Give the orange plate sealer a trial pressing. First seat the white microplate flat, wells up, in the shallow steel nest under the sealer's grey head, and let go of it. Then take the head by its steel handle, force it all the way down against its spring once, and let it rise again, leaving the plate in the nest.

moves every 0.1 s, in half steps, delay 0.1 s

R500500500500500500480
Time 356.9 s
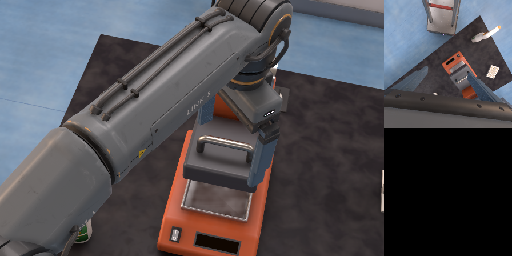C552 R527704398500600500446500584128e460645318

R494508510500500498500
R483518527502502496500
R470532549504502492500
R461544564507502488500
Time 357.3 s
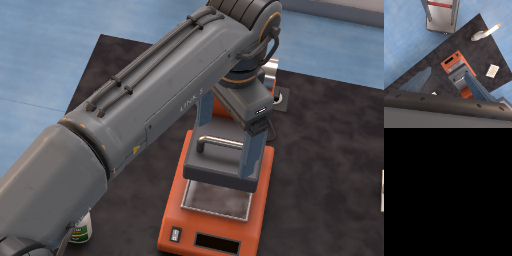C552 R524707402502600501446500584108e459645318

R453550576509502484500
R451550580509502484500
R450552582509502484500
R450554582511504486500
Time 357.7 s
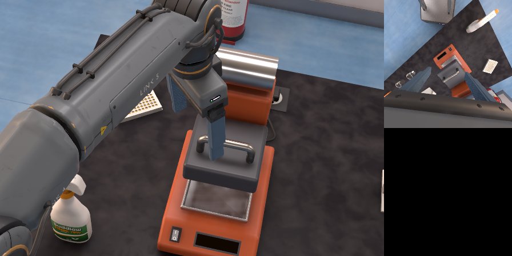C552 R513720422515599507448502585108e452646324

R449552580511504486500
R451552580509502484500
R451554580509502484500
R453554580511502486500
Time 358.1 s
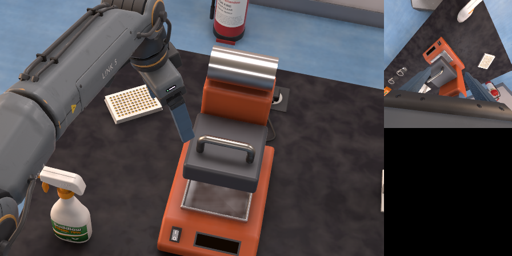C552 R502732439526596512451502587108e447649332

R453552580511502486500
R453554580509502486500
R453554580509502484500
R455556580509504484500
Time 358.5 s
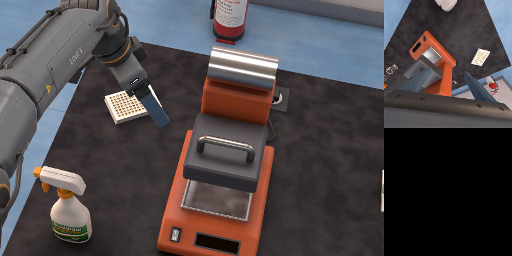C552 R491744457537591518453502588108e443656344

R453558578511504486500
R455558578511502486500
R455558576509502484500
R457562576509502484500
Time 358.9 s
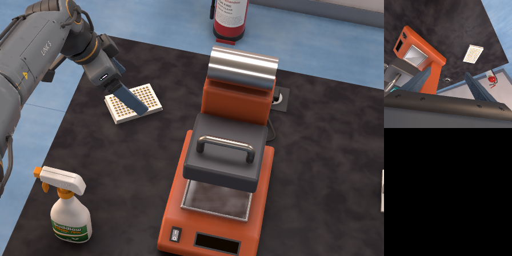C552 R481757474547585522455502589108e437668358

R457562576509502486500
R459564574509502486500
R461568572509502486500
R465570571509502486500
